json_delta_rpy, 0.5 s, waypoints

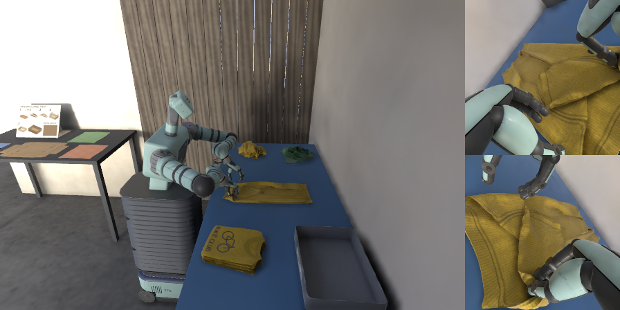R 418 -98 20, 0 0 -100, 92 40 0, 0, tips 13 32 105, 19 43 106, 3 45 105. L 424 38 52, 0 0 -100, -98 19 0, 42, tips 12 -12 105, 18 -67 106, 3 -67 106. Base. Camera 566 -1331 848, -10 90 -42, 99 10 -2

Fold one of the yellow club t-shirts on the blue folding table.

{"right": {"position": {"x": -4.2, "y": 0.7, "z": -0.6}, "grip": 0.05, "thumb": {"thumb_x": -0.9, "thumb_y": -11.0, "thumb_z": -1.0}, "index": {"index_x": -1.0, "index_y": 15.0, "index_z": 0.0}, "middle": {"middle_x": -0.4, "middle_y": 13.1, "middle_z": -1.0}}, "left": {"position": {"x": -3.4, "y": 1.5, "z": -0.3}, "rotation": {"roll": 0.0, "pitch": 0.1, "yaw": 0.5}, "thumb": {"thumb_x": 0.2, "thumb_y": -0.2, "thumb_z": 0.1}, "index": {"index_x": -0.4, "index_y": 0.1, "index_z": -0.8}, "middle": {"middle_x": -0.6, "middle_y": -0.7, "middle_z": -0.1}}, "base": {"forward": 0.2, "left": -0.1, "turn_left": 0.0}}
